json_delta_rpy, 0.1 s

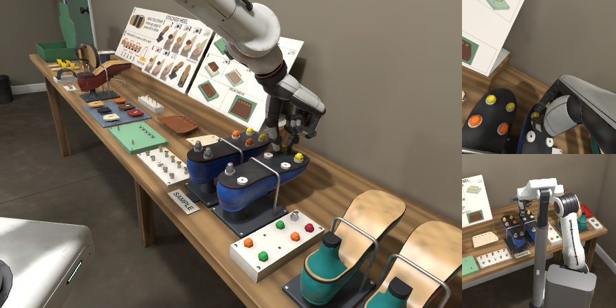R 554 442 131, -1 0 -100, 86 51 -1, 2, tips 20 50 176, 22 83 177, 10 63 94, -14 59 84, -31 58 76. Base. Camera 458 -233 458, -4 88 -48, 100 8 6

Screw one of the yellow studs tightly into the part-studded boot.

{"arm": {"rotation": {"roll": -0.1, "pitch": 0.3, "yaw": -5.3}, "grip": 0.00, "thumb": {"thumb_x": 0.8, "thumb_y": 1.0, "thumb_z": 0.0}, "index": {"index_x": 0.0, "index_y": -1.1, "index_z": 0.0}, "middle": {"middle_x": 0.0, "middle_y": 0.1, "middle_z": -1.4}}}
